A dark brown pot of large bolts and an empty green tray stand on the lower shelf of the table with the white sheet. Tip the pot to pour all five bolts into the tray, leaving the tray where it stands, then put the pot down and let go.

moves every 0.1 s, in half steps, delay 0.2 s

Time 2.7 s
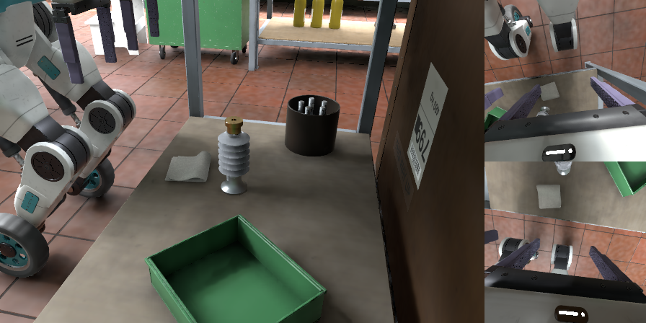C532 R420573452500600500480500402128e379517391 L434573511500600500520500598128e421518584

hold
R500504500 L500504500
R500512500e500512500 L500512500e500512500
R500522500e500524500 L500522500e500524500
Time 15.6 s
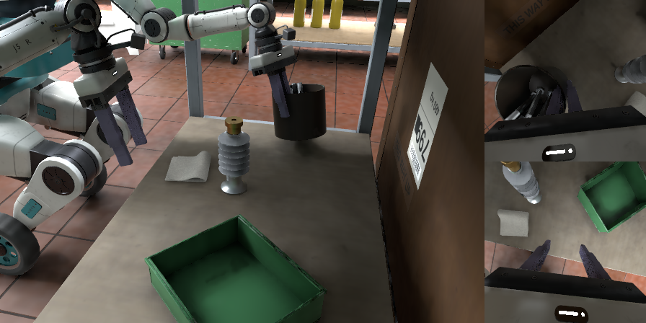C532 R445603416522597497492499400066e375554369 L528617492528593476430503429009e440568533

R479490473515482511500 L407488496513522500500e450546512
R487492481 L442490499e480526525
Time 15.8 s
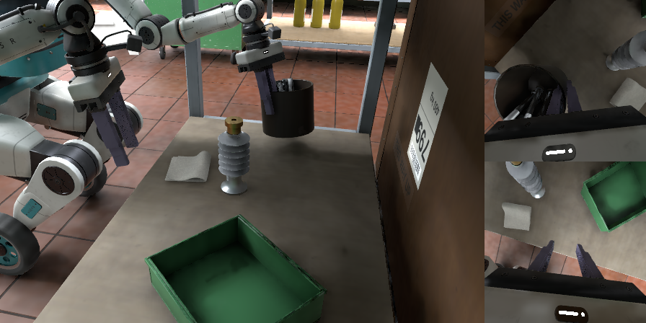C532 R443602412518598504498505400049e371550366 L518615493524595480425505434009e435573534

L480492502e507506538
R500500500500500500500 L499490504508502494500e520494544
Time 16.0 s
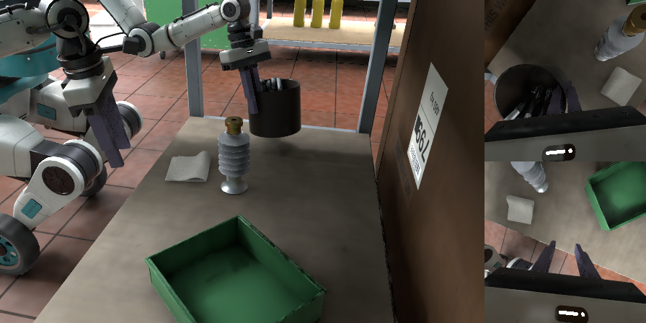C532 R441601409514598511505511401049e368547364 L507615492522596480420506441009e429578535

R499500497502498501485 L497490501e520492544
R491496489507492504500 L465490499508510494500e495510536
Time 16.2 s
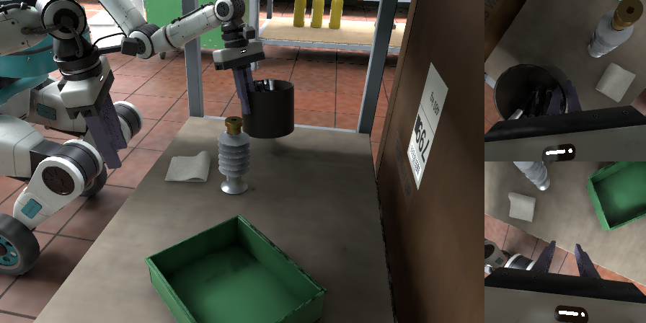C532 R440600409513598512506512401049e367546364 L504615492520596480419504442009e430579538

R482492476512486508500 L423492497508518496500e466530527
R482488471513484510500 L402492491506524495500e453536523
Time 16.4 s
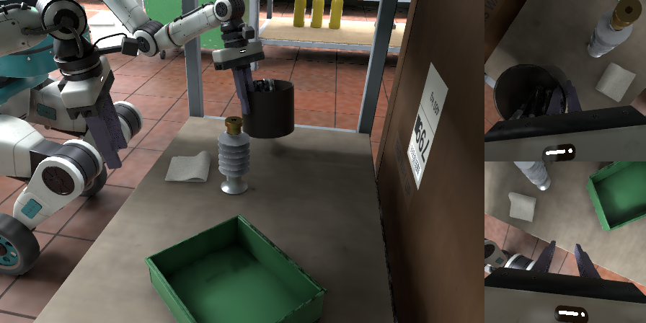C532 R440600408512598513507512401049e367546364 L504615492520596480418505442008e432578543

R483488474512486510500 L401490488506524495500e454532519
R485492481510490507500 L404490487506526494500e457526516
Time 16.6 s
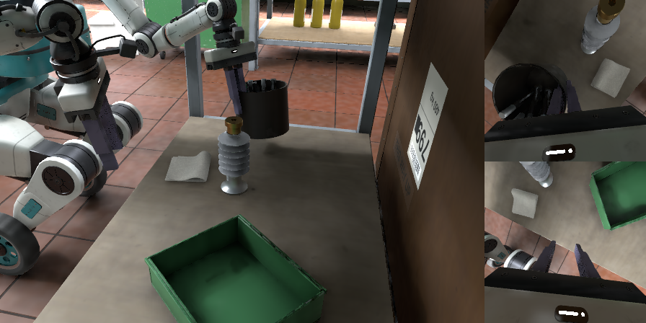C532 R439600406508598518512517402042e365544363 L496615491519596479415506448008e429582546

R488496486507492504500 L405490483506528494500e460522515
L406490479506530495500e469516520
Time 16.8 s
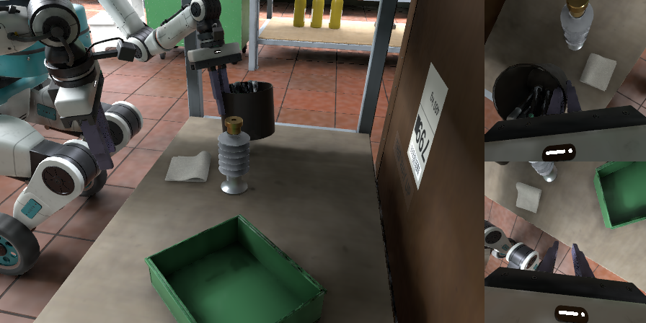C532 R437598403503597523516522404034e364542362 L485615490517596477410505456008e423585549

R499498497 L405490475504532495500e483510526
R500498500500500500500 L408490467504534493500e492506520
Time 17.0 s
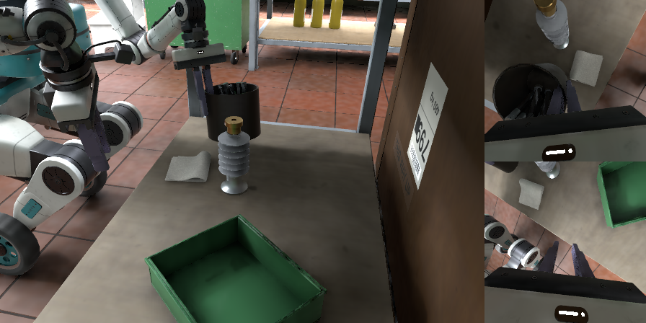C532 R435598401501596526519526405034e363541362 L475615488515596476406506465008e418588550

L412490460504534493500e499502510
R500500500 L423490453502536492500e510496501
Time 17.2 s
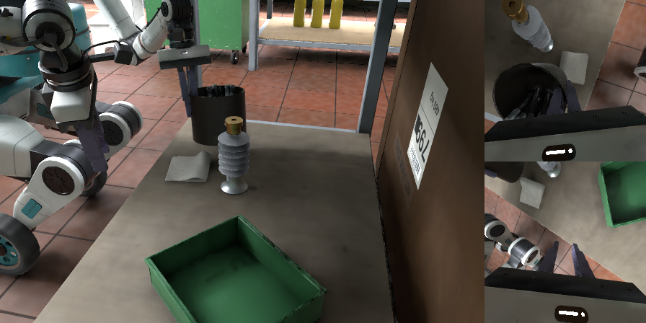C532 R435598401501596527519526405034e363541362 L464615485511596474403505477008e416589553

L433490446502538492500e521490492
L446488437502538492500e525488474
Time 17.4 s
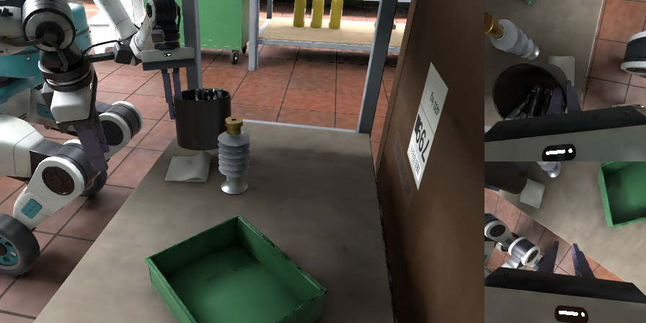C532 R435598401500596527519526405034e363541362 L454615481508596473401505489008e416589554

L456488432501538490500e521488458
L466490429501536490500e520486450
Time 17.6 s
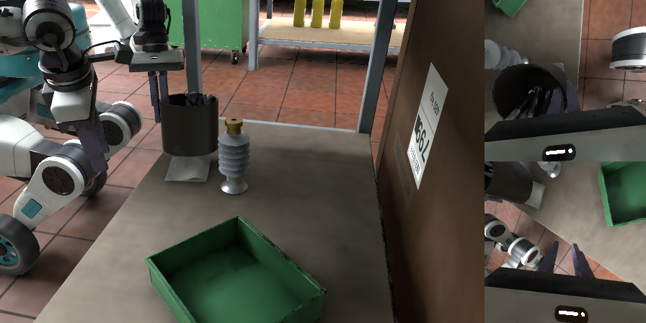C532 R435598401501596527519526405034e363541362 L446615475504596472400505504008e417588553

L476488423499536489500e520482443
L488488419499536489500e523476438
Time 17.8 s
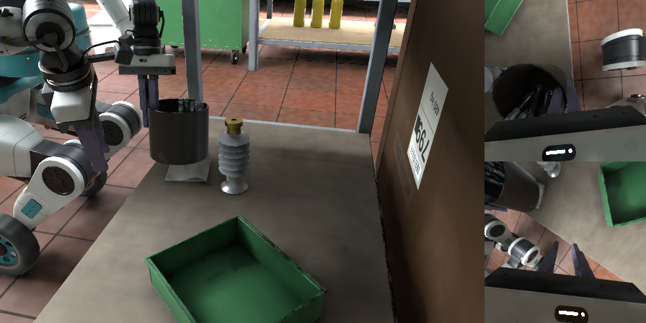C532 R435598401501596527519526405034e363541362 L440615468499596472402505518008e420587549

L496490413497536489500e525470432
L507498410497534489500e521464433
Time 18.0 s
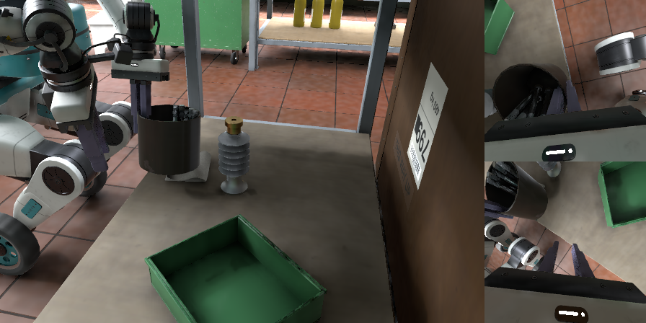C532 R435598401501596527519526405034e363541362 L437615460495596472405504532008e422585542

L517510413497530489500e515462438
L519530439495520488500e506478462
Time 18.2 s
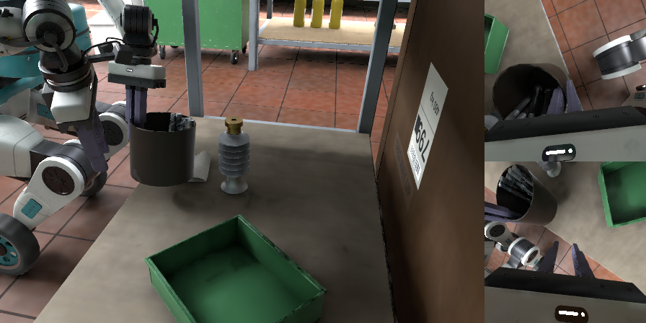C532 R435598401501596527519526405034e363541362 L436615450491596473411504545008e424582534

L514544469495508490500e494500492
L508540488e491512508
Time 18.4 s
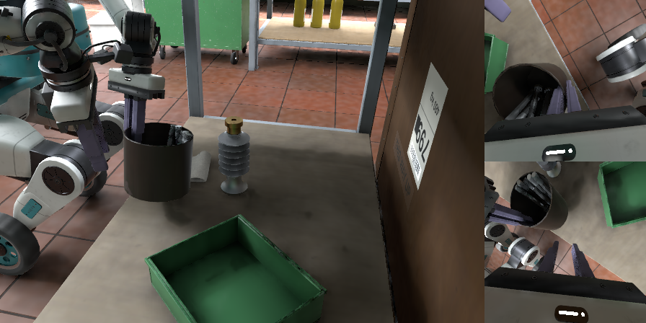C532 R435598401501596527519526405034e363541362 L437618441487596475417504556008e426577526

L506528495e492514512
L506518495e492512512
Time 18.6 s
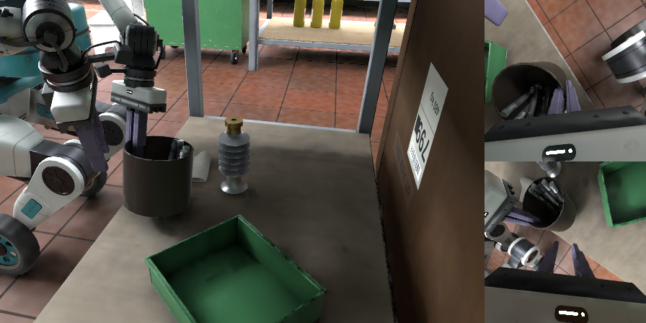C532 R435598401501596527519526405034e363541362 L438623437487596476420504559006e426576524

L504522501e494512513
L503524503e495510511
